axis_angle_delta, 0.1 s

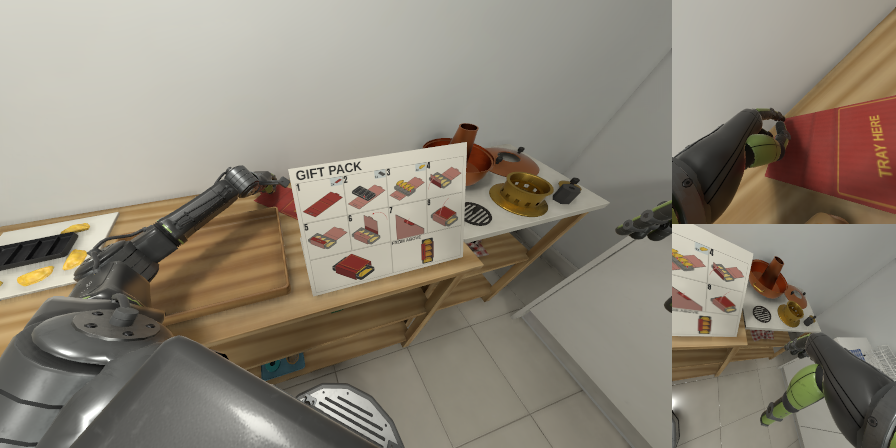R 390 -261 285, 0 0 -100, 100 0 0, 96, tips 15 -12 123, 21 106 124, 4 106 125, -13 107 122, -28 104 102. L 566 491 11, 20 11 -97, -87 -43 -23, 0, tips 32 -78 95, 29 -110 121, 5 -40 64, -10 -38 59, -22 -37 55. Base. Head 23 46. Camera 95 33 515, 63 27 -73, 40 -92 0

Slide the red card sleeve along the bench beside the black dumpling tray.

right position: 0.0 0.0 0.0; thumb: 0.0 0.0 0.0
left position: 0.1 0.1 -0.8; rotation: -0.28 -0.36 -0.89 1.4; thumb: 0.0 0.0 0.1; middle: 0.0 0.1 0.1; ring: 0.0 0.0 0.1; little: 0.0 0.1 0.0
base: 0.0 0.0 0.0
